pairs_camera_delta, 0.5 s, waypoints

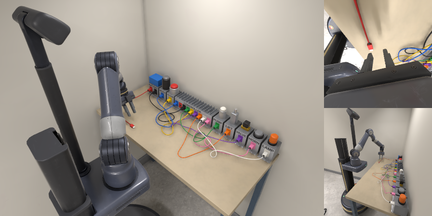R -183 28 1402, 35 88 31, 66 -47 59, 32. Base. Camera 939, -3 -80 -60

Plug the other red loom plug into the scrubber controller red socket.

position x=-8 y=+20 z=-17 rotation rx=-0.2 ry=+5.1 rz=+4.0 | base forward=+0 left=+0 turn_left=+0.0
